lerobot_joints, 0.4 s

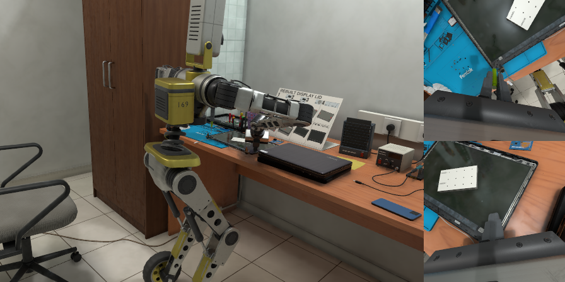R joints 77 25 -110 111 -145 45 59, 406 46 772, 37 51 -78, 79 -61 -2, 0. L joints 68 83 -72 131 -95 90 -168, 310 325 869, -1 3 -100, -57 -82 -2, 10. Torso joints 348. Base. Camera -671 -1324 1320, 49 82 -29, 86 -50 4
{"right_j1.pos": 76.7, "right_j2.pos": 24.9, "right_j3.pos": -109.5, "right_j4.pos": 111.2, "right_j5.pos": -145.0, "right_j6.pos": 44.6, "right_j7.pos": 58.7, "right_grip.pos": 0, "left_j1.pos": 67.8, "left_j2.pos": 83.5, "left_j3.pos": -72.4, "left_j4.pos": 130.6, "left_j5.pos": -95.4, "left_j6.pos": 89.8, "left_j7.pos": -167.7, "left_grip.pos": 9, "t1.pos": 348.0, "forward.pos": 0.0, "left.pos": 0.0, "turn_left.pos": 0.0}

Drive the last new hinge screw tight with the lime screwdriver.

{"right_j1.pos": 76.6, "right_j2.pos": 24.7, "right_j3.pos": -109.6, "right_j4.pos": 110.8, "right_j5.pos": -144.9, "right_j6.pos": 44.5, "right_j7.pos": 58.7, "right_grip.pos": 0, "left_j1.pos": 68.2, "left_j2.pos": 83.3, "left_j3.pos": -71.9, "left_j4.pos": 130.4, "left_j5.pos": -94.7, "left_j6.pos": 90.4, "left_j7.pos": -167.7, "left_grip.pos": 0, "t1.pos": 347.7, "forward.pos": -0.1, "left.pos": 0.0, "turn_left.pos": 0.0}
